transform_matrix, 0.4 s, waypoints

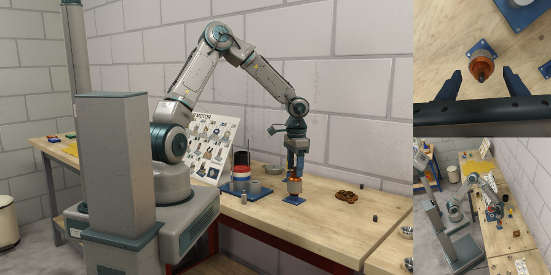R 412 -320 118, 0 0 -100, 86 51 0, 69. Base. Camera -725 -473 500, 89 39 -22, 39 -92 -3
matrix: -0.508 0.861 -0.002 0.412 0.861 0.508 0.003 -0.320 0.004 -0.001 -1.000 0.118; gripper: 0.069
base: 0.000 0.000 0.000

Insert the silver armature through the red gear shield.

matrix: -0.507 0.862 -0.002 0.411 0.862 0.507 0.000 -0.320 0.001 -0.002 -1.000 0.073
